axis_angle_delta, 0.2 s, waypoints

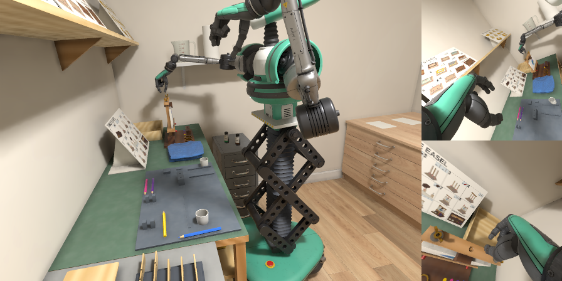R 505 -602 1103, -1 -9 -100, 98 -21 1, 5, tips 15 32 124, 16 61 126, 6 44 74, -10 40 66, -22 39 59. L 300 303 1326, 30 -40 -87, -51 71 -50, 57, tips 15 -11 124, 23 -83 126, 6 -82 126, -10 -40 66, -21 -39 59. Base. Camera 488 1039 1315, -16 -93 -34, -98 19 -8

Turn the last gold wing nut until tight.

right position: 0.3 2.1 -0.1; rotation: -0.14 -0.04 0.99 14.7; gripper: 0.6; thumb: 0.0 -0.1 0.0; index: 0.0 0.0 0.0; middle: 0.0 0.0 0.0; ring: 0.0 0.0 0.0; little: 0.0 0.0 0.0
left position: -0.1 0.0 -0.1; rotation: -0.53 -0.81 0.23 0.3; gripper: 5.8; thumb: 0.0 -0.1 0.0; index: 0.1 0.0 0.0; ring: 0.0 0.0 0.0; little: 0.0 0.0 0.0
base: 0.0 0.0 0.0
